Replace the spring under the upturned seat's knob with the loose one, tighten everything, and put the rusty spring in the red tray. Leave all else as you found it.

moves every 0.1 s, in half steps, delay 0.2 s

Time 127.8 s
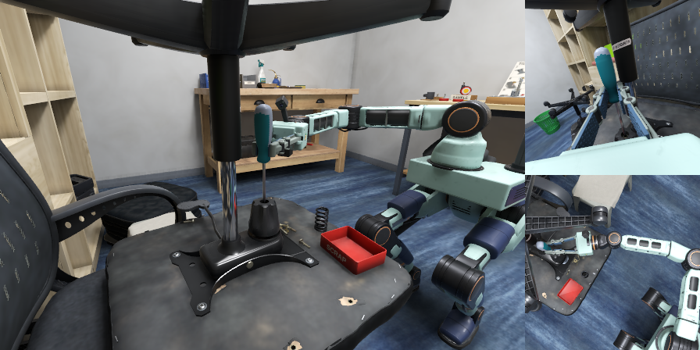C519 R502527370469500405405500531021e586525499

R497502499501484502500
R497496499501498502500
R499492498501518502500
R500492500498536501500
R503494501496548502500
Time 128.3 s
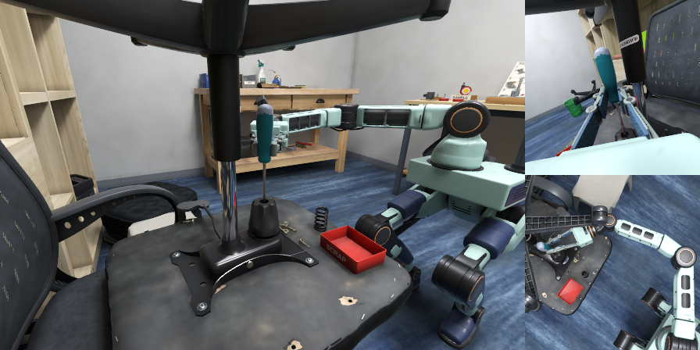C519 R502527370491500400400500509021e580523490

R504496500496556502500
R504496500498560501500
R504498500498562501500e505530502
R502498499498562501500e482528474
R501498497498562501500
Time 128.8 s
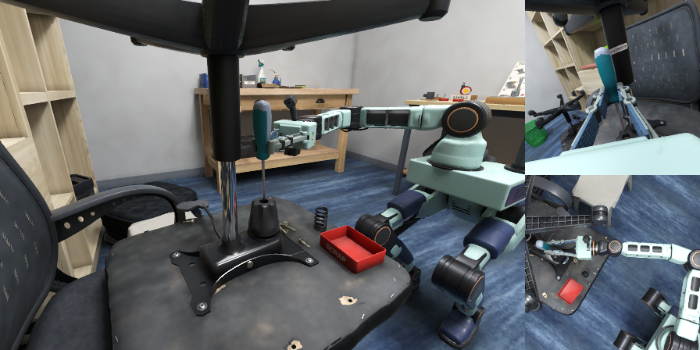C519 R502526369447499415415500553021e589527502

R499498498498564501500
R499496498500566500500
R500496496500566500500
R498496496500564500500
R495498496500558500500
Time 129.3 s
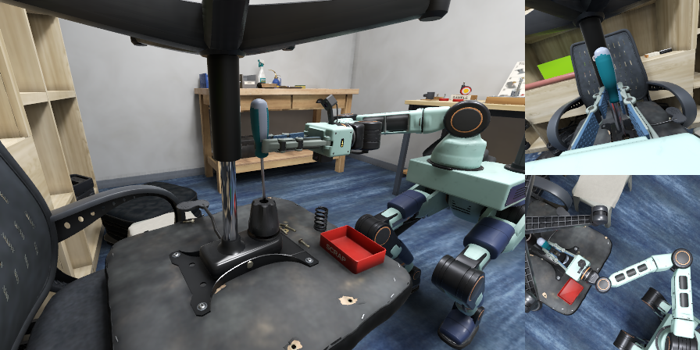C519 R503525369409499459459500591021e578533485

R497498495500552500500
R500496496500538500500
R500496496500518500500
hold
hold
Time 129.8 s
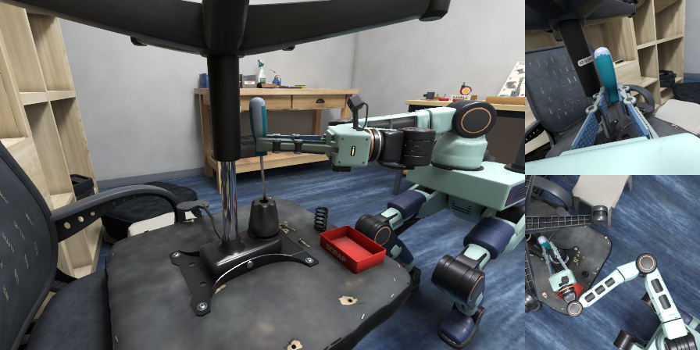C519 R503525369400500508508500600021e567533451

R500500500500500500500
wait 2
R501510502
R502520504500498500500
R497516504
R494504501
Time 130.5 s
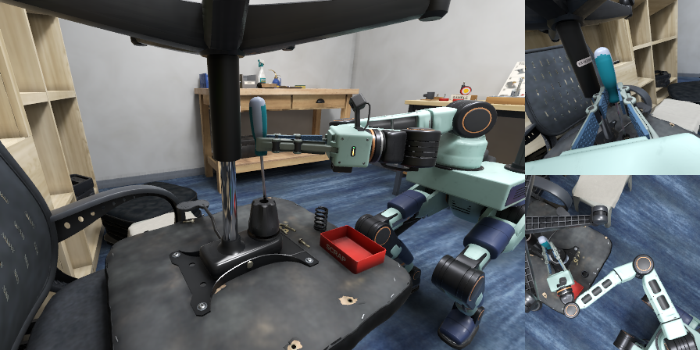C519 R503526369400500510510500600021e567533450

R501504497
R505504497
R500504496
R494504497499498498500
R496506500499488498500
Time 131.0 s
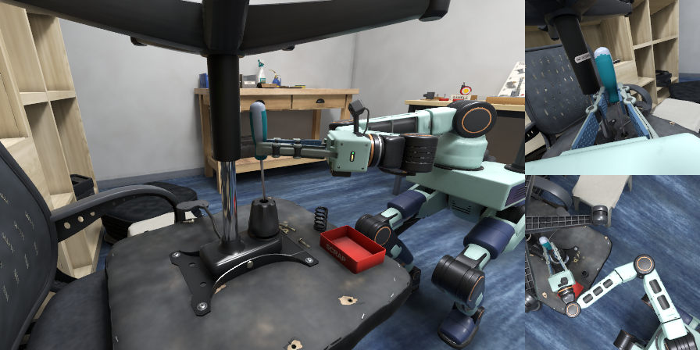C519 R503527369400499509509500600021e567534451

R502506504502478499500
R504508503502466499500
R503508501502456499500
R502508504501450497500
R504508503501448497500
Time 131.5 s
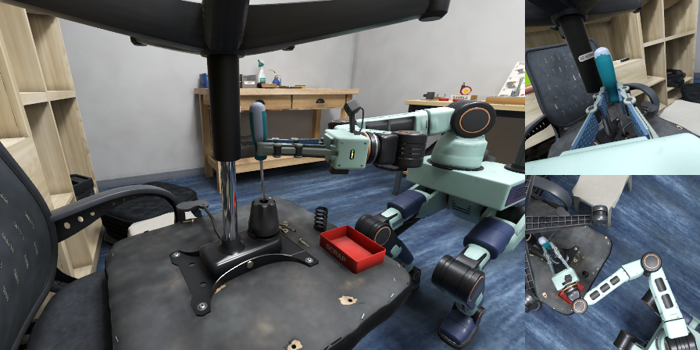C519 R503527369400499494494500600021e569534461

R503510501501450497500
R501510502501450497500
R501510502503450496500
R498512501503452496500
R496512502501452497500
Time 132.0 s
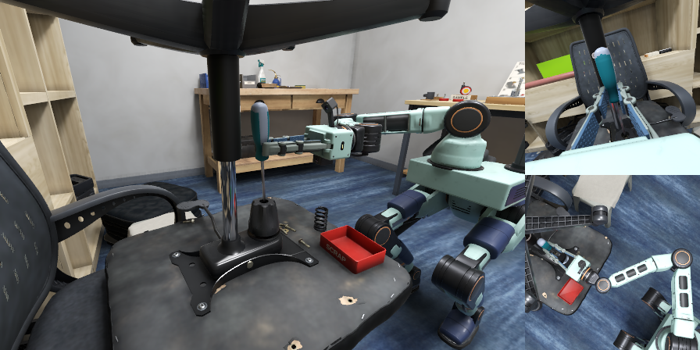C519 R503527370414498450450500586021e581532491

R496512500501450497500
R497512499503452496500
R496512497504452498500
R496512497504454498500
R497512499504454500500
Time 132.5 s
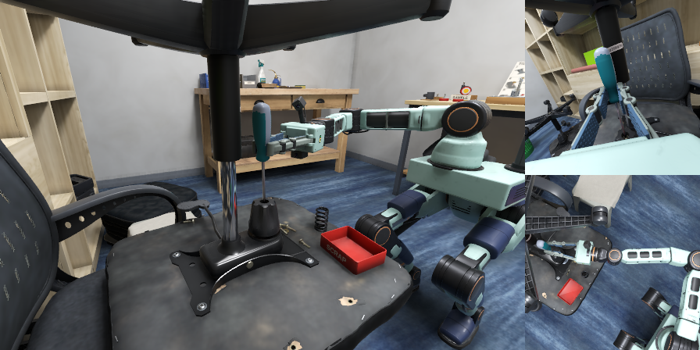C519 R502527370446499416416500554021e589528502

R496512500503454501500
R496512500503456501500
R497508499503462501500e457502437
R497506499503468501500e463500438
R497500499501482502500
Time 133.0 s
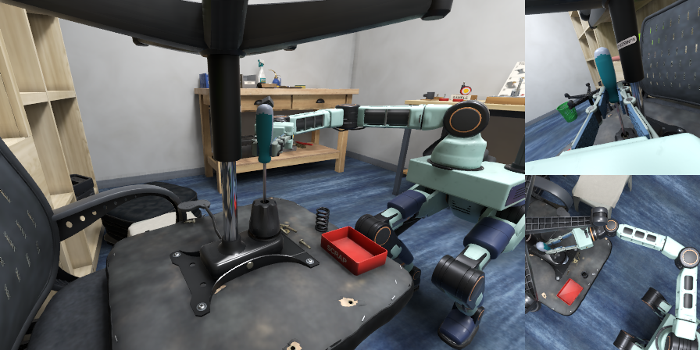C519 R502527370488499401401500512021e581524492

R499496498501498502500
R500492500500518500500
R500490500498536501500
R503494501496548502500
R505496502496556502500
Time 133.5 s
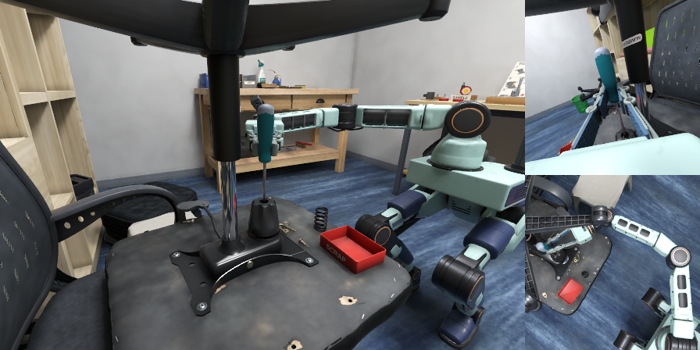C519 R501527370497501400400500503021e578523487

R505496502498562501500
R503496501498564501500
R503498501498562501500e501526497
R502498499498562501500
R501496497500562500500
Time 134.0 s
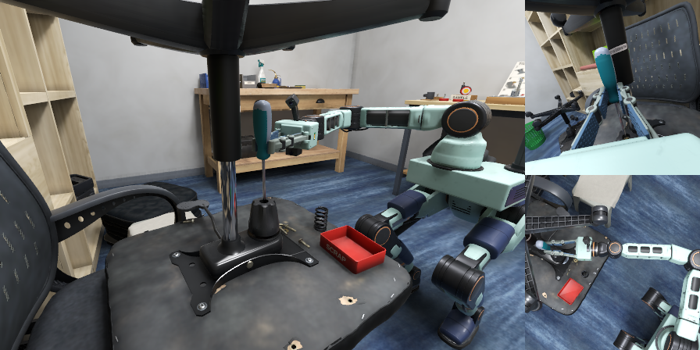C519 R502525370445499416416500555021e589527502

R499496498500562500500
R497498499500564500500
R496498497500562500500
R498496496500558500500
R498498496499552498500
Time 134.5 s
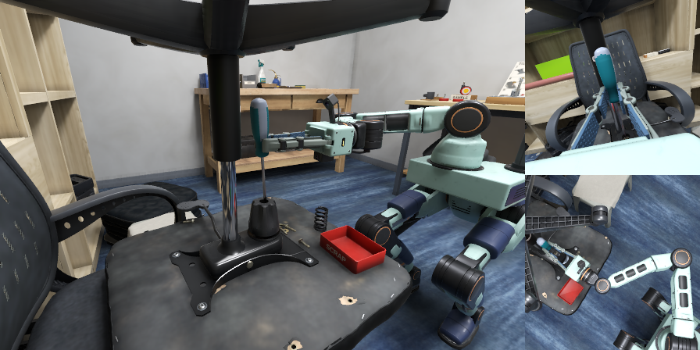C519 R503525369408499461461500592021e577532485

R498498496500538500500
R498498496500520500500
hold
R498500501
hold
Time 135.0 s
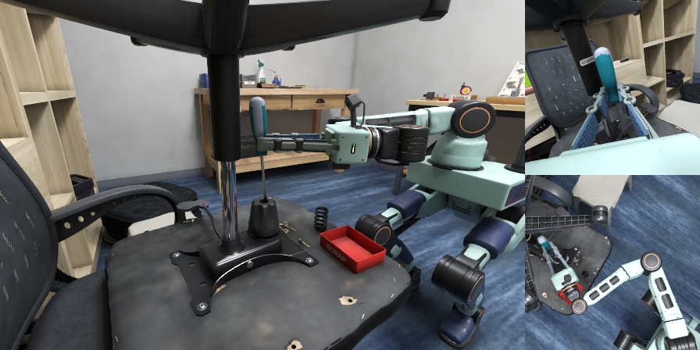C519 R503525369400500499499500600021e568532458

R497502499500492500500
R496504500500474500500
R494506501500458500500
R496506502500448500500
R500506500500446500500
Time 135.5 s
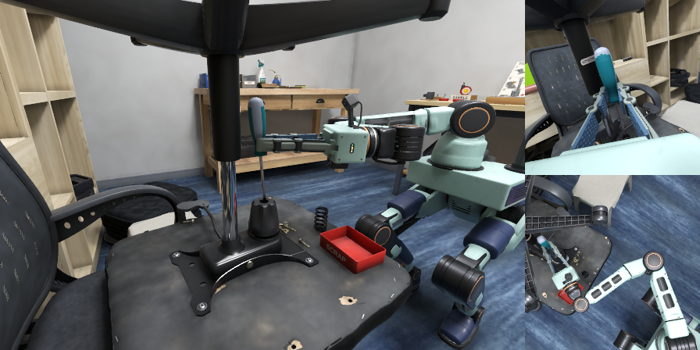C519 R502525369400500491491500600021e569532463

R503506501500448500500
R508506503500462500500
R517502511500482500500
R523500513
R522500516
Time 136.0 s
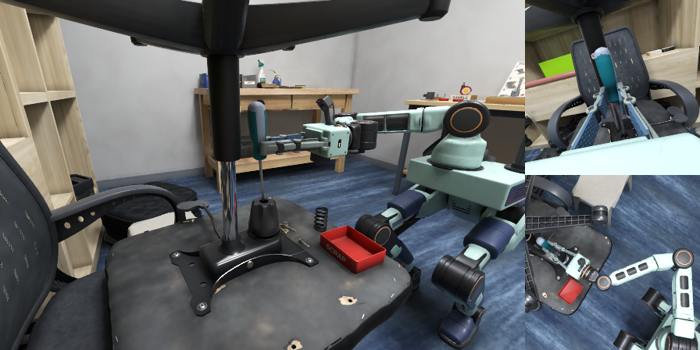C519 R502527369414500449449500586021e581532491

R519504510
R510502506503500496500
R499498498503506496500
R488488490501524497500
R484484483502540499500
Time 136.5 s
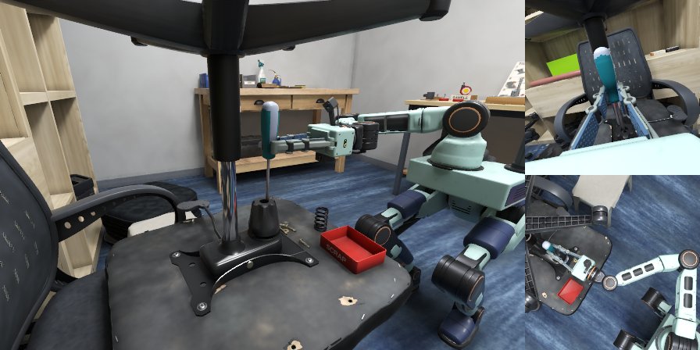C519 R507527372415498448448500585021e584533495

R493492486500550500500
R498496492498554501500
R502498495498550501500
R504498495500536500500
R504498498501518502500
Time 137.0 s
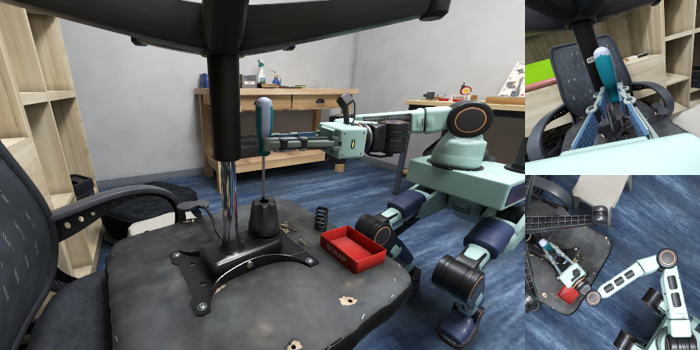C519 R505525369402500481481500598021e571531471

R500498500
hold
hold
R503512501500502500500
R505522502500504500500
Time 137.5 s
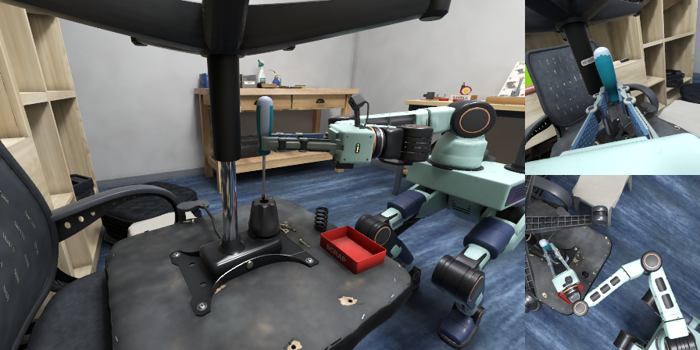C519 R505525369400500498498500600021e568531458

R500516500
R493504499
R499504498
R505504497
R501506497
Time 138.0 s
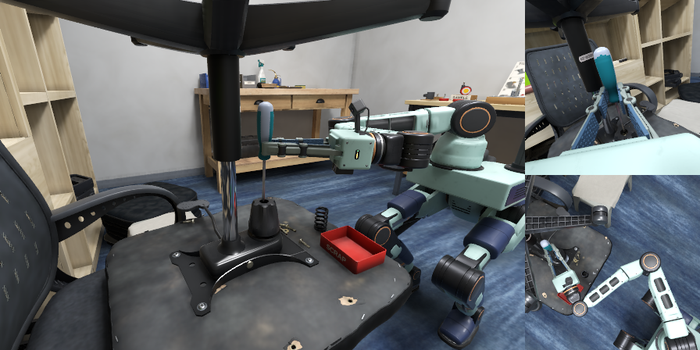C519 R505527369400499499499500600021e568533457

R494506497499498498500
R496506500499490498500
R501508502499478498500
R501508506501466497500
R498510505501456497500
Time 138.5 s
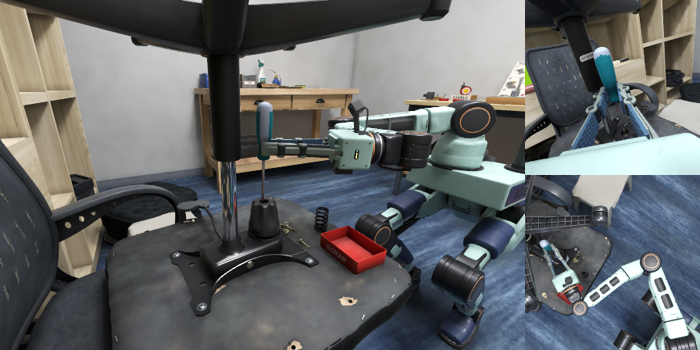C519 R505527369400499496496500600021e568533459

R498510505501452497500
R500510504503450496500
R500510504503450496500
R498512505501452497500
R496512505501452497500
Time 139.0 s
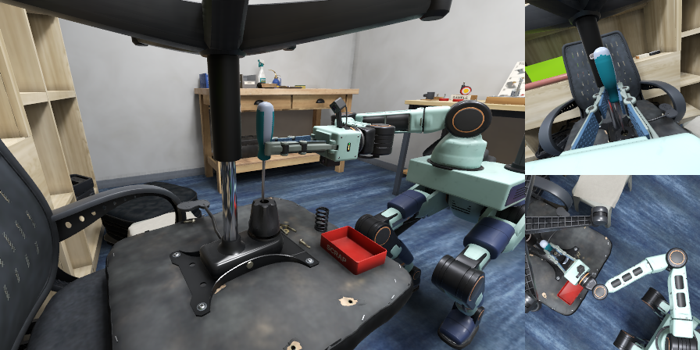C519 R505527370409499459459500591021e578531487

R496512505503452496500
R494512506503452496500
R494514506503452496500
R494514506503452496500
R493514504503452496500
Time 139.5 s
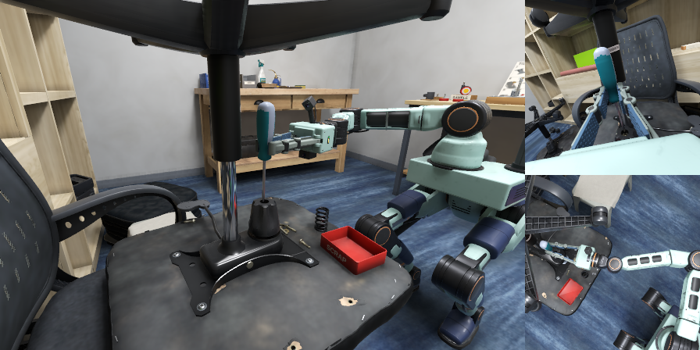C519 R504527371436499423423499564021e590528503

R492514502504452498500
R492514502504454498500
R494514501504460498500
R496512500504468498500
R497506499504482500500
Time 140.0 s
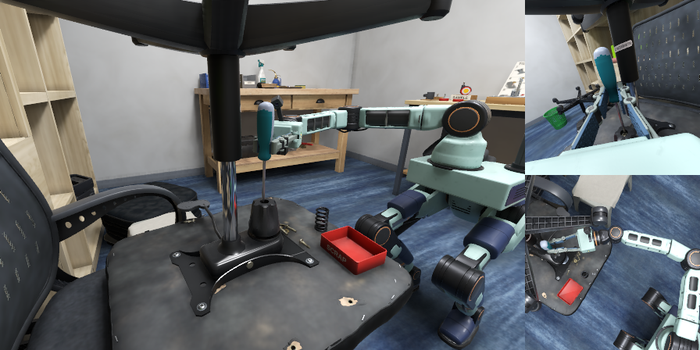C519 R502526372476498403403500524021e586526498

R499502498504498500500
R503498501502518499500
R504496503498536501500e539512552
R507496501496548502500
R511496499496556502500
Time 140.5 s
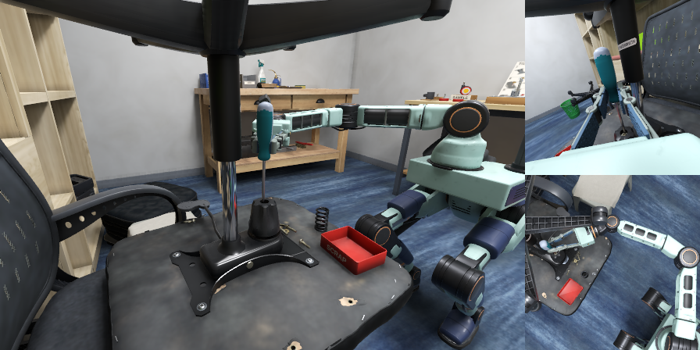C519 R502526372485500401401500515021e583524495

R511498499498558501500
R508498498498562501500
R507496496498562501500e480520475
R506496494498562501500e456516446
R503496494498564501500
